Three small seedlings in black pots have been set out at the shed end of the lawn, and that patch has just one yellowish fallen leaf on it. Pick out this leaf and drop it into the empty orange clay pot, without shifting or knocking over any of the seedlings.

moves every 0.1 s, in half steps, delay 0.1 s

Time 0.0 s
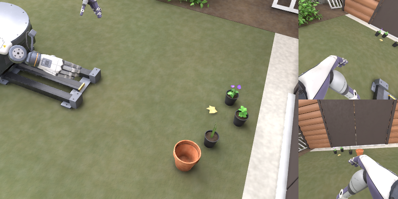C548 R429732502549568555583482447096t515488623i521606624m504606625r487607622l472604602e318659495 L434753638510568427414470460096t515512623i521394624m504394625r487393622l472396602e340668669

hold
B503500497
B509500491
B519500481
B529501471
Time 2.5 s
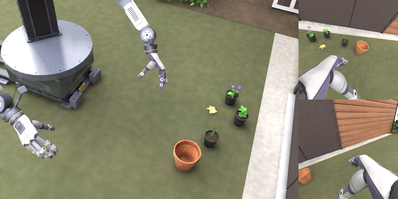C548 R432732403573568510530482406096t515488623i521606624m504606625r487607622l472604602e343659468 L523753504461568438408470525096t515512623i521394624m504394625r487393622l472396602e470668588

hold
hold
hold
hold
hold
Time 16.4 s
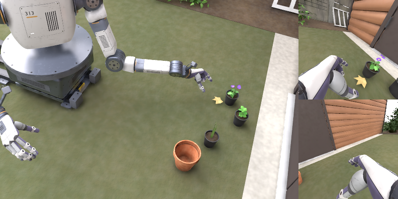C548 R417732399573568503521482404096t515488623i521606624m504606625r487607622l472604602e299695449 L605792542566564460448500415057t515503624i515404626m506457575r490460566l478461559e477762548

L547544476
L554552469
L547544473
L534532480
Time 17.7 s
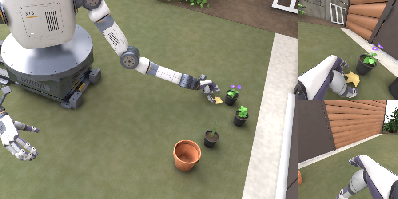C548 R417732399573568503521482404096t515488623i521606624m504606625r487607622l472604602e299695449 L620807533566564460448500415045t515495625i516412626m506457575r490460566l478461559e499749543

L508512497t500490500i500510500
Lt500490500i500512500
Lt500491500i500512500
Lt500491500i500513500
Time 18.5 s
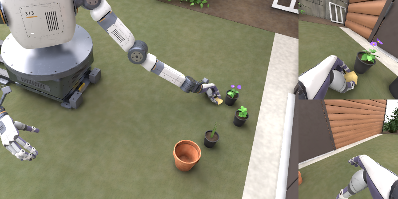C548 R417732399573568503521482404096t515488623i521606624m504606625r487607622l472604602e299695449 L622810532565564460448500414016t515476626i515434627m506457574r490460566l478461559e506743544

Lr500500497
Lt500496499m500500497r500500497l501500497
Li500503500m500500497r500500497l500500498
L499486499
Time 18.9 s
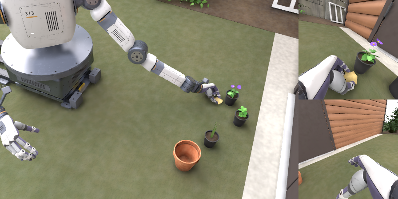C548 R417732399573568503521482404096t515488623i521606624m504606625r487607622l472604602e299695449 L622810532565564460448500415017t515477624i515436625m506457571r490460563l479460557e506743545

L494460500e455534483
L489434506499500496500t500495499i501505499m500500499r500499499l500499499
L476416516499500493500
L463410526496500490500
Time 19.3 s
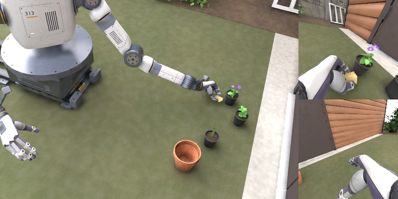C548 R417732399573568503521482404096t515488623i521606624m504606625r487607622l472604602e299695449 L621803532566564460448500415016t515477624i515435626m507457569r490460561l479460556e499748542

L452416531494500492500
L452432529494500492500
L468460519
L487484507499500496500
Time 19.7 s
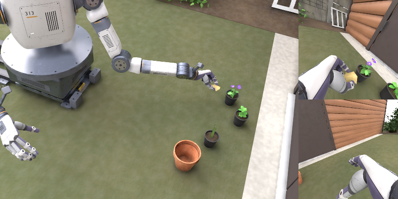C548 R417732399573568503521482404096t515488623i521606624m504606625r487607622l472604602e299695449 L612786538569558458448500414015t515476624i515436625m507456569r490459561l478459555e482758543

hold
hold
hold
L493488479500502500500
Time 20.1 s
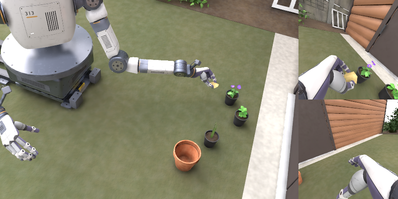C548 R417732399573568503521482404096t515488623i521606624m504606625r487607622l472604602e299695449 L611785538570557457448500415015t515476624i515436625m507456569r490459561l478459555e482759543

L481474453500506500500
L470460425499508499500
L464456411499508499500e469502463
L461456400499510499500
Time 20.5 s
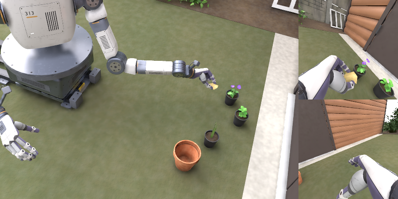C548 R417732399573568503521482404096t515488623i521606624m504606625r487607622l472604602e299695449 L608781531569557455446500416015t515476624i515436625m507456569r490459561l478459555e479759540

L460460398500510497500
L458464397500510497500
L457466396499510499500
L460470396500510500500
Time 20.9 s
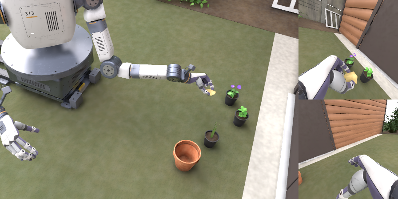C548 R417732399573568503521482404096t515488623i521606624m504606625r487607622l472604602e299695449 L600773510567556451440501420015t515476624i515436625m507456569r490459561l478459555e472758530

L458474394500512500500e474488461
L458478394500512500500e486496483
L457482393500510500500e499504507
L458486394501510501500e513504518
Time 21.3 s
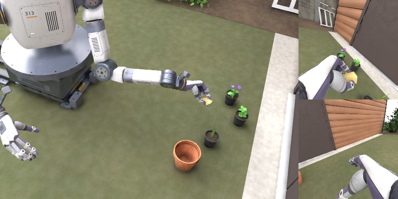C548 R417732399573568503521482404096t515488623i521606624m504606625r487607622l472604602e299695449 L590767487562556445434500425015t515476624i515436625m507456569r490459561l478459555e467756523

L457490393501510501500e523502520
L456496391501510501500e530498515
L457500390501512501500e537494508
L458506391501512504500e541488501
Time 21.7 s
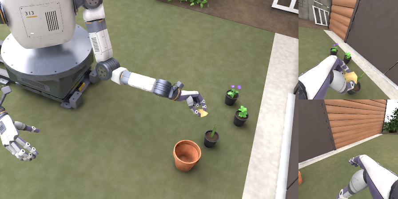C548 R417732399573568503521482404096t515488623i521606624m504606625r487607622l472604602e299695449 L582765468559557443430501428015t515476624i515436625m507456569r490459561l478459555e471756526

L458512391501512504500e545480494
L457520396503510503500e547474487
L458528397503510503500e545468480
L463538410503510503500e539466474
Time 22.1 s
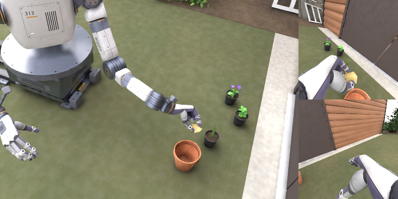C548 R417732399573568503521482404096t515488623i521606624m504606625r487607622l472604602e299695449 L574767447554558439425500434015t515476624i515436625m507456569r490459561l478459555e479753524

L471540424e524468467
L478536445500506503500e507474467
L484528462e498482470
L491516480
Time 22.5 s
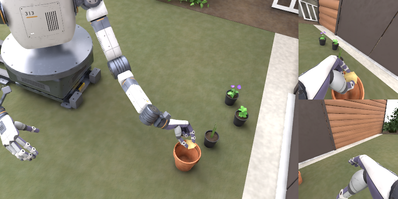C548 R417732399573568503521482404096t515488623i521606624m504606625r487607622l472604602e299695449 L567775431550560438422500437015t515476624i515436625m507456569r490459561l478459555e484746517

L496506490500500500500
hold
hold
hold
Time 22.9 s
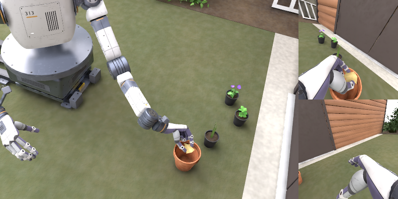C548 R417732399573568503521482404096t515488623i521606624m504606625r487607622l472604602e299695449 L566777429550560438422500438015t515476624i515436625m507456569r490459561l478459555e484745516

L499506501t500498500i500502500
L497510500t500501500i500501500
Lt500502500i500498500
L500496500t500504500i500496500
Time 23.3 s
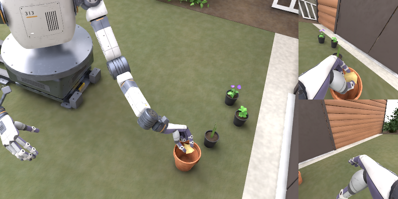C548 R417732399573568503521482404096t515488623i521606624m504606625r487607622l472604602e299695449 L566778429550560438422500438016t515477624i515435626m507456569r490459561l478459555e484745516

L507458510499500499500t500510500i500486500m500500501r500500501l500500501
L514418523497500497500t500520500i500476500m500500502r500500502l500500502
L527396541497500497500t500515500m500501503
L533404552497500497500i500489499m500500504r500500502l500500502
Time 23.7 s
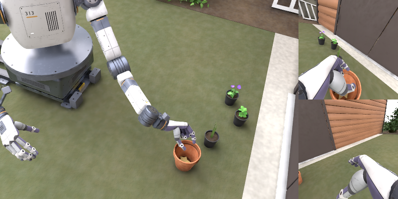C548 R417732399573568503521482404096t515488623i521606624m504606625r487607622l472604602e299695449 L567768431551559437422500438040t515491625i515416626m507457570r490459562l478459556e485747519

L534426556r500500502
L529444548r500500502
L520470528499500499500m500500501r500500502l500501501
L509488511
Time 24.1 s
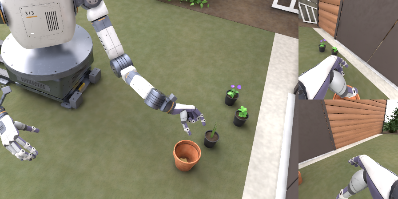C548 R417732399573568503521482404096t515488623i521606624m504606625r487607622l472604602e299695449 L574754441551558436422500438048t515496624i515411625m507457574r490459565l478460558e488748525

Lr500501501
Ll501500501
hold
Ll501500501
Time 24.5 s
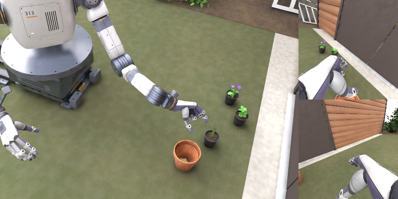C548 R417732399573568503521482404096t515488623i521606624m504606625r487607622l472604602e299695449 L574753442551557436422500438048t515496624i515410625m507457574r490460566l478460559e488749525

hold
hold
hold
hold
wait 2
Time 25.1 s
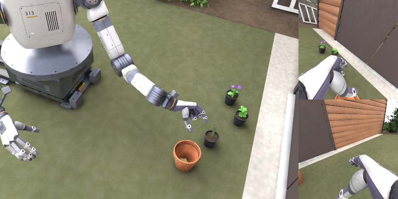C548 R417732399573568503521482404096t515488623i521606624m504606625r487607622l472604602e299695449 L574753442551557436422500438048t515496624i515410625m507457574r490460566l479460560e488749525

hold
hold
hold
hold
hold
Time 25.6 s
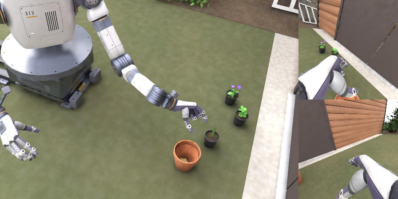C548 R417732399573568503521482404096t515488623i521606624m504606625r487607622l472604602e299695449 L574753442551557436422500438048t515496624i515410625m507457574r490460566l479460560e488749525

done
